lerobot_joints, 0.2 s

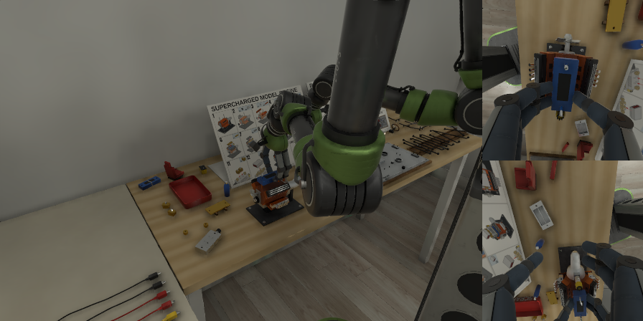R joints -4 -25 122 -17 -61 -153, 367 -231 950, 0 0 -100, -94 34 0, 55, tips 0 -37 146, 12 35 146, -12 35 147. L joints -48 -1 96 -20 -62 -148, 391 -83 917, -2 1 -100, 94 -35 -3, 24, tips 0 21 144, 12 -20 146, -12 -20 146. Torso joints 782. Base. Camera -36 601 1421, 55 -68 -50, -79 -61 -3
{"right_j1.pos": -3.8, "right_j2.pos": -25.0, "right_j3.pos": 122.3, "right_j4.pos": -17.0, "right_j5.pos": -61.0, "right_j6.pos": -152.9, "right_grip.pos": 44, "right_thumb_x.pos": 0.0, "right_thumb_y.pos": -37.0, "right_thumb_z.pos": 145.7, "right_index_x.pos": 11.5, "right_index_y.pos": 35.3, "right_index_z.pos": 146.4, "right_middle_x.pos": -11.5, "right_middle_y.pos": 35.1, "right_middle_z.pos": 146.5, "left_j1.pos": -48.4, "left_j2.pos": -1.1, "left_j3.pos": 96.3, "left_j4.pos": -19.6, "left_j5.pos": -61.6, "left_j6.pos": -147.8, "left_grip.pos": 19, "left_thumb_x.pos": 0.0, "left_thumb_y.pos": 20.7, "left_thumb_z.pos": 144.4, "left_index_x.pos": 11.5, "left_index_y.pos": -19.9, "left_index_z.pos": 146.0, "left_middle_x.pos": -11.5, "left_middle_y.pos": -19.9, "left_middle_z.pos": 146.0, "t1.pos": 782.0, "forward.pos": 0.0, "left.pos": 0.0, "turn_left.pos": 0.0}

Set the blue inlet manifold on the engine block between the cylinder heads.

{"right_j1.pos": -3.8, "right_j2.pos": -25.0, "right_j3.pos": 122.3, "right_j4.pos": -17.1, "right_j5.pos": -61.0, "right_j6.pos": -152.8, "right_grip.pos": 44, "right_thumb_x.pos": 0.0, "right_thumb_y.pos": -37.0, "right_thumb_z.pos": 145.7, "right_index_x.pos": 11.5, "right_index_y.pos": 35.6, "right_index_z.pos": 146.3, "right_middle_x.pos": -11.5, "right_middle_y.pos": 35.2, "right_middle_z.pos": 146.4, "left_j1.pos": -48.3, "left_j2.pos": -1.0, "left_j3.pos": 94.3, "left_j4.pos": -20.0, "left_j5.pos": -59.8, "left_j6.pos": -147.1, "left_grip.pos": 7, "left_thumb_x.pos": 0.0, "left_thumb_y.pos": -4.7, "left_thumb_z.pos": 134.0, "left_index_x.pos": 11.5, "left_index_y.pos": 5.2, "left_index_z.pos": 135.1, "left_middle_x.pos": -11.5, "left_middle_y.pos": 5.7, "left_middle_z.pos": 134.2, "t1.pos": 782.0, "forward.pos": 0.2, "left.pos": 0.1, "turn_left.pos": 0.0}
